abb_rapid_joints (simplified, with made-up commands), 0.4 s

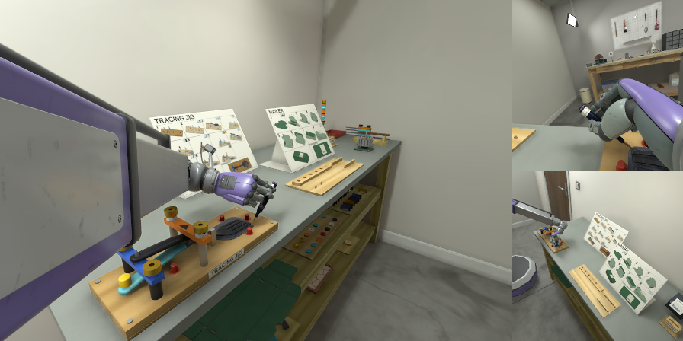R joints 56 72 302 -73 -96 165, 278 -733 97, -45 -72 -54, -89 34 29, 11, tips 14 32 122, 23 59 122, 6 56 123, -8 28 64, -17 31 56. Torso joints 704. Base. Camera 42 -193 358, 42 -85 -32, -90 -44 -1
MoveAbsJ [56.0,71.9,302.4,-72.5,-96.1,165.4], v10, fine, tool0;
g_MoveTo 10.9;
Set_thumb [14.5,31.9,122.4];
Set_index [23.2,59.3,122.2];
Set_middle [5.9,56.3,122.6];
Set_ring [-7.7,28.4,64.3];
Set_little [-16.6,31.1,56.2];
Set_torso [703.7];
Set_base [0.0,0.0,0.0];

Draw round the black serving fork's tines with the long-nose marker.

MoveAbsJ [56.2,71.7,305.1,-72.5,-95.8,165.5], v30, fine, tool0;
g_MoveTo 0.5;
Set_thumb [14.2,47.7,116.5];
Set_index [22.9,56.9,122.1];
Set_middle [5.6,44.9,116.0];
Set_ring [-8.0,28.6,63.7];
Set_little [-16.0,31.2,56.8];
Set_base [0.0,0.1,0.0];
